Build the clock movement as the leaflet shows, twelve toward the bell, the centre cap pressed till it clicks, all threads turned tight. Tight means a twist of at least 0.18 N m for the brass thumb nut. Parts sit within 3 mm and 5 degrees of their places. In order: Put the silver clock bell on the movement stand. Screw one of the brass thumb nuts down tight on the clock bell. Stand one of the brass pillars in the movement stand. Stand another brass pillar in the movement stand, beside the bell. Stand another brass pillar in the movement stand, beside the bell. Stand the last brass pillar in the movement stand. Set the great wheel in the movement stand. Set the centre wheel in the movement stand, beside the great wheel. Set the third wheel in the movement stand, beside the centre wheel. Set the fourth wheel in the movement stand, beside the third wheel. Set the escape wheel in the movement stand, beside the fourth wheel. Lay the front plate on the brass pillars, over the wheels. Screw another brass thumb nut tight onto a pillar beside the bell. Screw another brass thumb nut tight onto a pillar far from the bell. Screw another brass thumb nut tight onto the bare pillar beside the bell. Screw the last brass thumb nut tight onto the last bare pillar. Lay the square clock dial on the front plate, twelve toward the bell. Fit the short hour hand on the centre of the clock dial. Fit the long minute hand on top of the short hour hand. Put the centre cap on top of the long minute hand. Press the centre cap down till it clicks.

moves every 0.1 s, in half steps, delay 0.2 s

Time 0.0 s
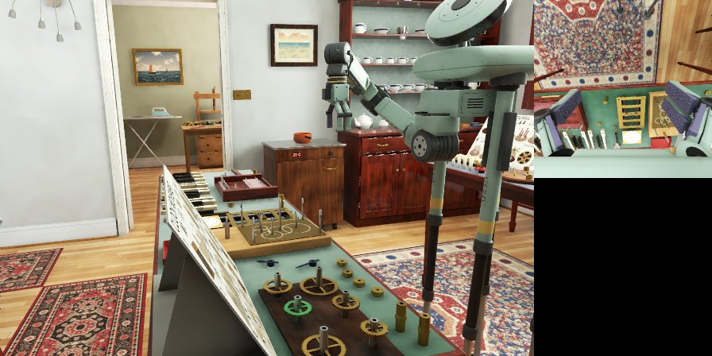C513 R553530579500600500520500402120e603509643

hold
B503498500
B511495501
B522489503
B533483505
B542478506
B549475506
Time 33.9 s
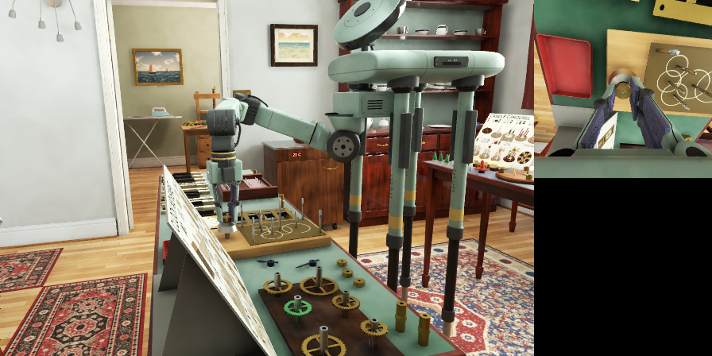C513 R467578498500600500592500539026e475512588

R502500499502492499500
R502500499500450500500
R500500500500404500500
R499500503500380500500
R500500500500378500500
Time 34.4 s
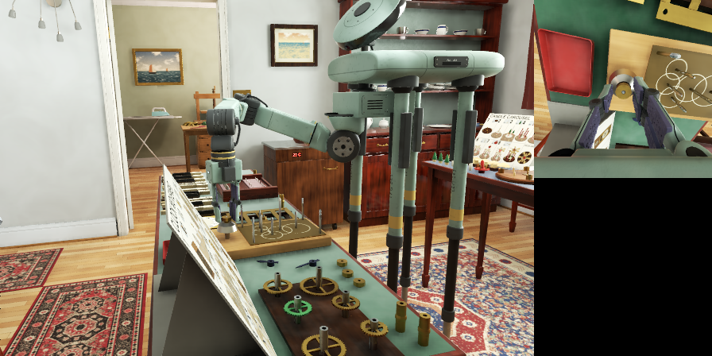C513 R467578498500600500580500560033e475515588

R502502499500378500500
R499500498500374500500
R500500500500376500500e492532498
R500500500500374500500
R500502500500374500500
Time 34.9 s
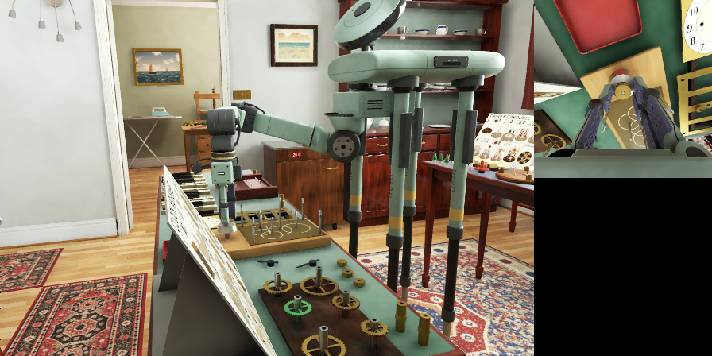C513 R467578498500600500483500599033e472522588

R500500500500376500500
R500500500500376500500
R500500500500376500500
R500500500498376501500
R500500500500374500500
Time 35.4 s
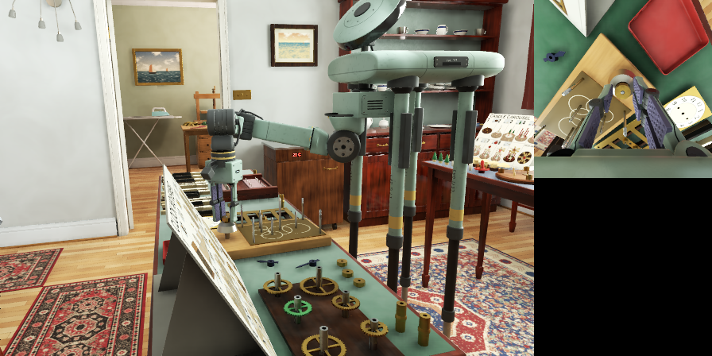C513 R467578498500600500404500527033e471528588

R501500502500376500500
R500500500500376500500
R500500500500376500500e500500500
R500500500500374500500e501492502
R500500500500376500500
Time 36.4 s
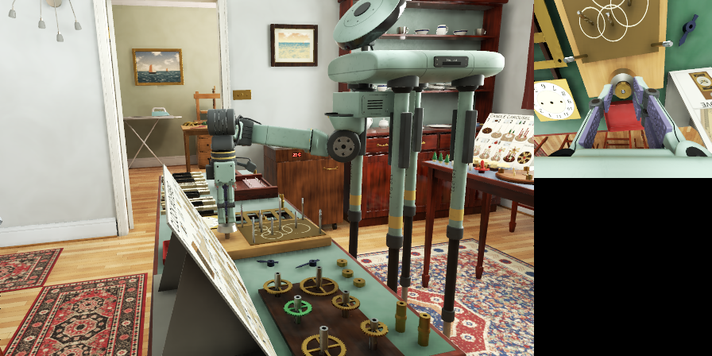C513 R467578498500600500539500408033e470532587

R500500500
hold
hold
R500500500500508500500
R500500500500550500500
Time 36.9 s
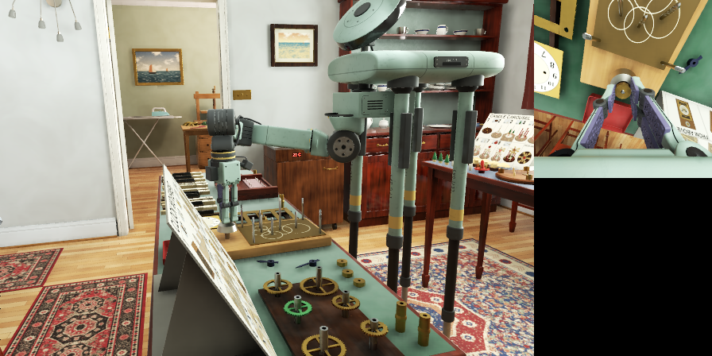C513 R467578498500600500558499419023e471532587

R500500500500596500500
R500500500500620500500
R500500500500624500500
R500500500500626500500
R500500500500628500500
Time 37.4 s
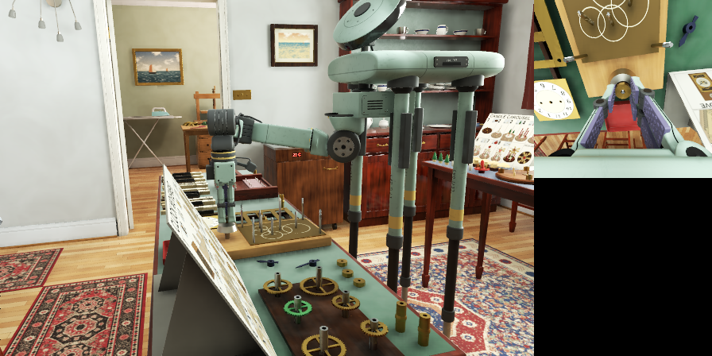C513 R467578498500600500496500400023e471529588

R500500500500626500500
R500500500500624500500
R500500500500626500500
R499500498500626500500
R499500498500624500500
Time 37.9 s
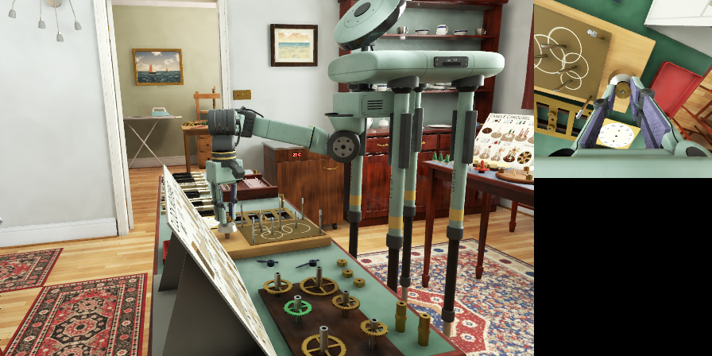C513 R467578498500600500408500462023e473522589

R499500498500626500500
R499500498500626500500
R497500499500626500500
R497500499500626500500e502494499
R497498499500626500500
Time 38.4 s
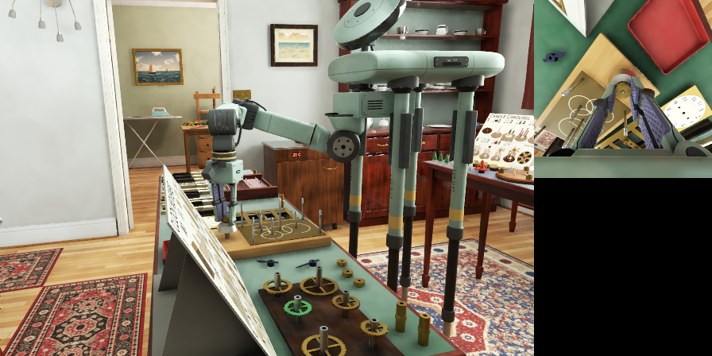C513 R467578498500600500425500566023e475514588

R497498499500626500500e498504501
R497498499500624500500e497508502
R497498499500624500500
R498498501500626500500e500502500
R500498500500628500500e500502500
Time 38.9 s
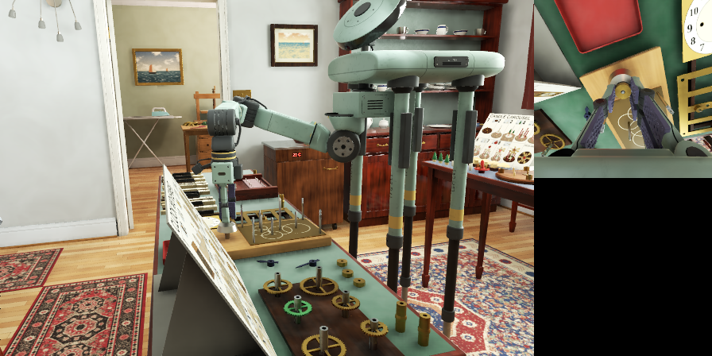C513 R467578498500600500526500597024e475514588

R498500501500620500500
R500500500500576500500
R499500498500532500500
hold
hold
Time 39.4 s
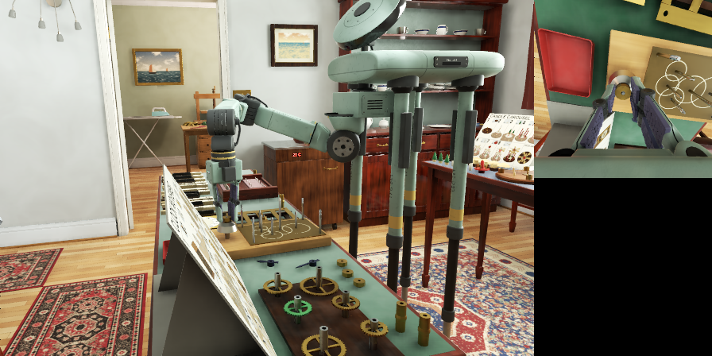C513 R467578498500600500591500541024e475513588

R500500500500516500500
R500500500500528500500
R500500500500522500500
hold
hold
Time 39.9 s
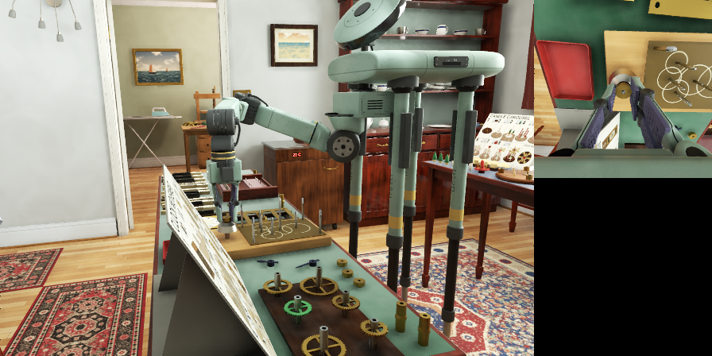C513 R467578498500600500596500528023e476511588

R500500500500502500510
hold
hold
hold
R500496500
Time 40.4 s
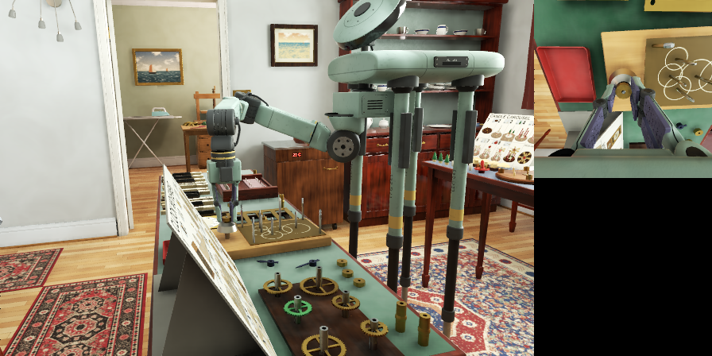C513 R467578498500600500597500526030e476511588

R500478500
R501456506
R502436534500502500500e514476531
R502432566500504500497e516484562
R503448603500508500500e524494598
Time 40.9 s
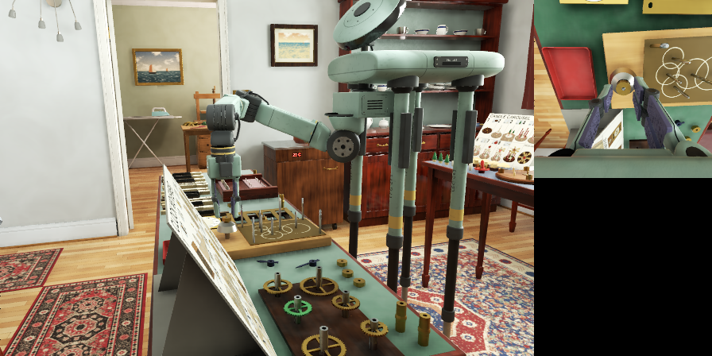C513 R467572499500600500597500526033e478508591

R506474622500510500500e533500613
R507492631502510499500
R508498633502508499500
R508500633502508499500
R506502634502510499500e570518612
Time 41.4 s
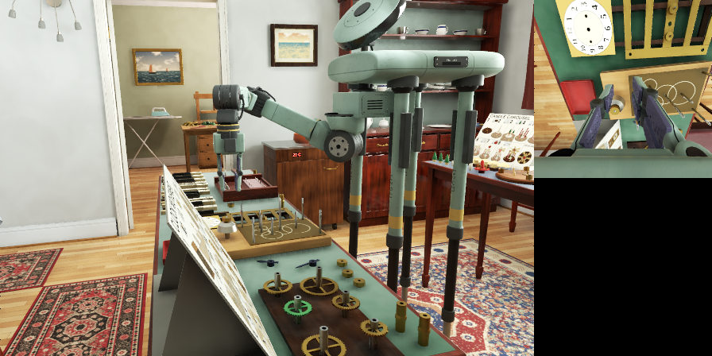C513 R468563528500600499598501519030e488507620

R506502634502510499500e576524606
R506502639502510499500e585528603
R506500639502510499500e592530594
R508502638501510497500
R508502638501510497500
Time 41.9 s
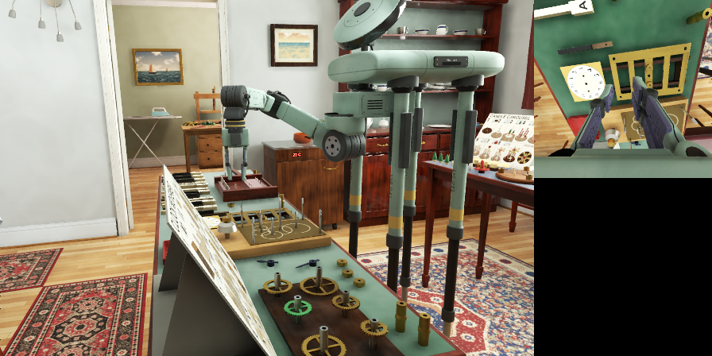C513 R470562562499600499599501510030e509513647

R508502638502510499500
R507502636502510499500e612498547
R505502637502510499500e610494536
R505500637502510499500e600508531
R506500634502508499500e587518525
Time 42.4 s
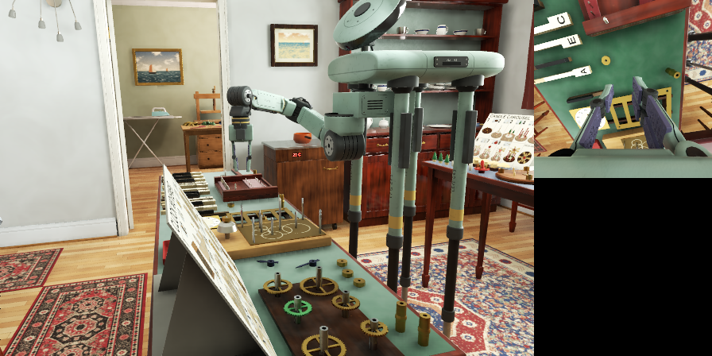C513 R472563598500600499600500501030e537517663

R505500632503510501500e586492511
R507500636503510501500e579490506
R507500636503510501500
R505502637500510500500
R506502634500510500500
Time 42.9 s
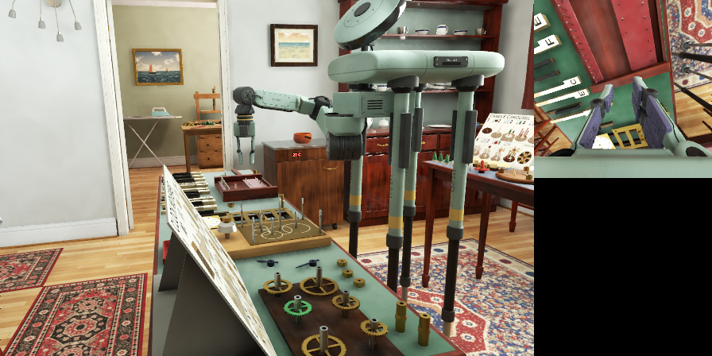C513 R474562633500600500600500493030e557519666

R507500636502510499500e532486495
R506500634503510501500e521476492
R506500634503510501500e508492498
R504502635503510501500
R504504635503510501500
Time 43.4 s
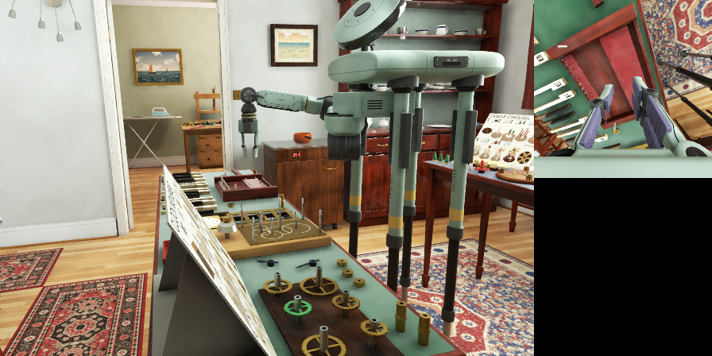C513 R475563668500600499599500484030e564518666

R503512629503508501500
R504526619502508499500
R503546598502506499500
R500558570503504501500
R498558539
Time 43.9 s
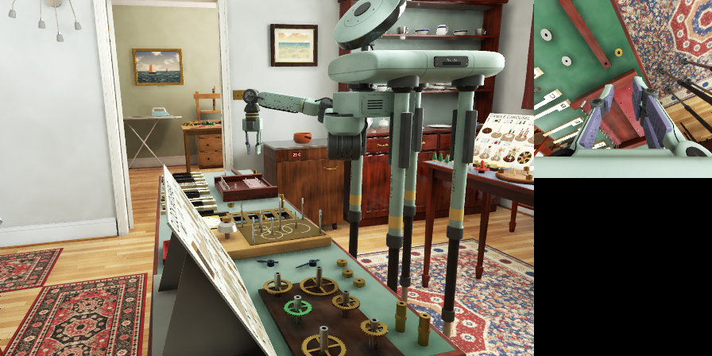C513 R477566701501600499597499476030e558522667

R498550515503502501500
R498532504
hold
hold
hold
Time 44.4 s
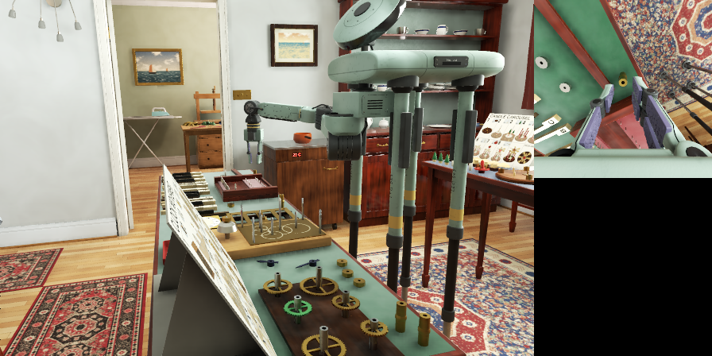C513 R477578709500600500597500474030e558527668

R497520499
R497540499
R499556498
R500556500
R500552500
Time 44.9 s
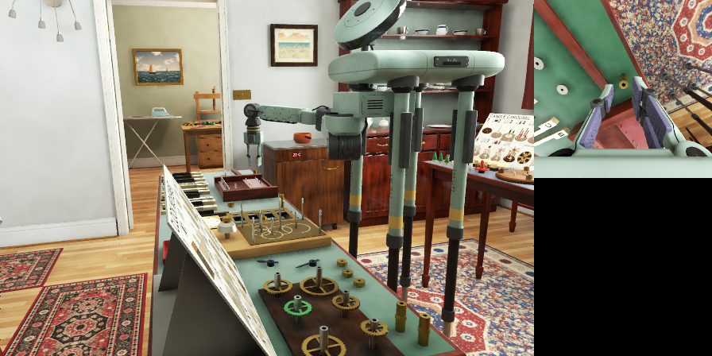C513 R477583708500600500597500474030e558530669

R500538500500500500470
R499520498
hold
hold
hold
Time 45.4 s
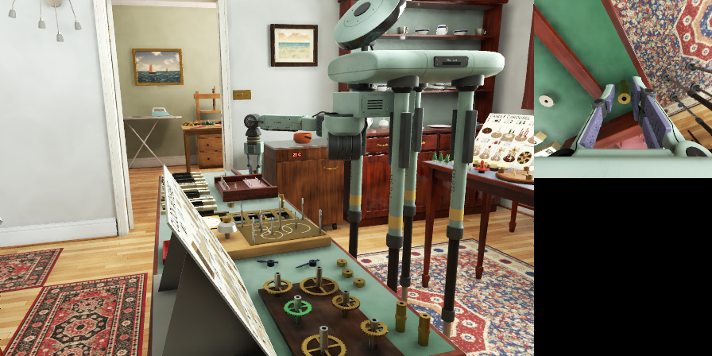C513 R477593708500600500597500474020e558535669

hold
R500496500
R500476500
R500452500
R500416500
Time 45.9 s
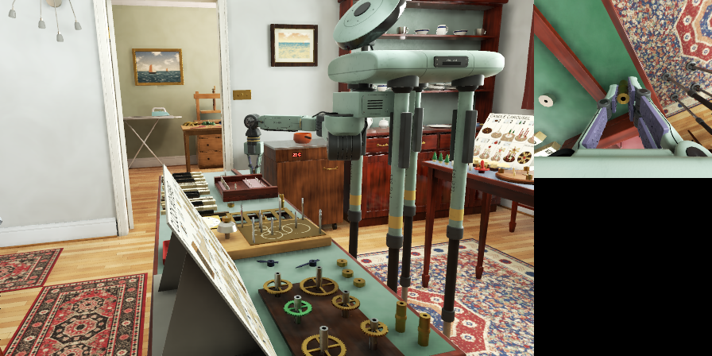C513 R477592708500600500597500474015e558534669

R500390493500498500500
R499376471500492500500
R499382444500484500500
R500412414500476500500
R498444387497470499500e528478492
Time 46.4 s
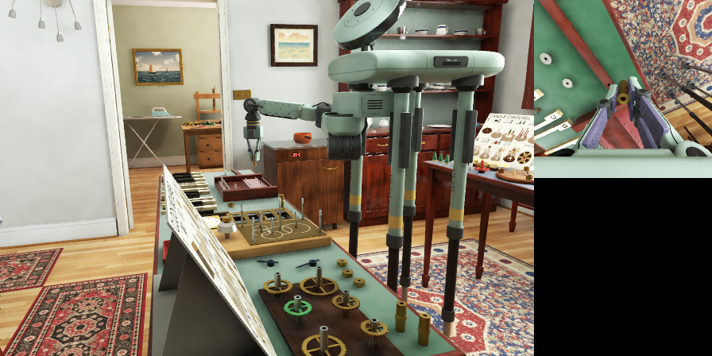C513 R477567704500600501597500478015e559520667

R497474371497464499500
R499492363497462499500
R502500363499462498500
R504502362497462499500
R506502363497460499500
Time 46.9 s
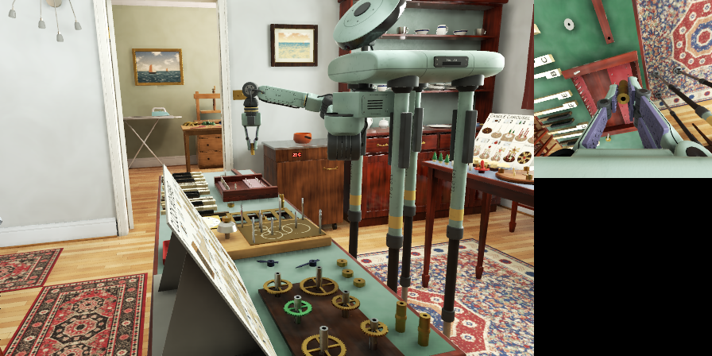C513 R477557674500600501600500507015e565516665

R511502363497460499500
R515500365497462499500
R515502362497462499500e478500502
R518502363497462499500e468500501
R521502364497460499500
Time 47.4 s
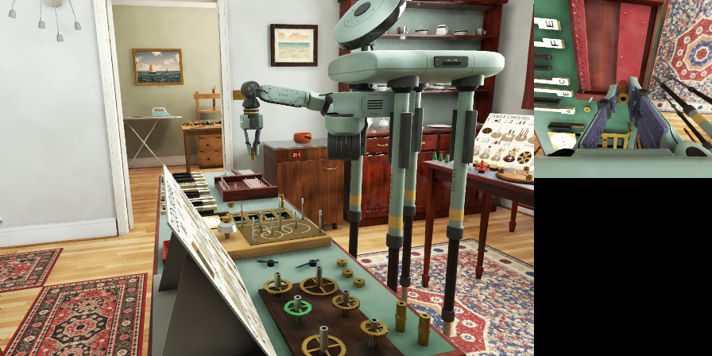C513 R479557639500600501592500540015e563514665

R527500362497460499500
R528500364497460499500
R533500364497460499500
R535502364497460499500
R539500367497460499500
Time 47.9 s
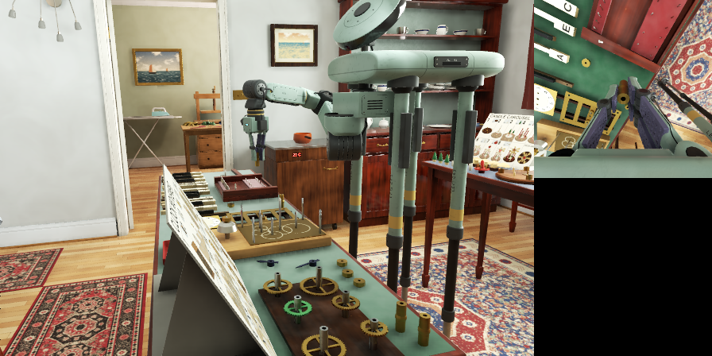C513 R486557604500600501572499569015e550510663

R542500368497460499500e394492471
R543500367497460499500e376500460
R546502370497462499500e364506444
R549502372497462499500e365502427
R554500372497460499500e356508404
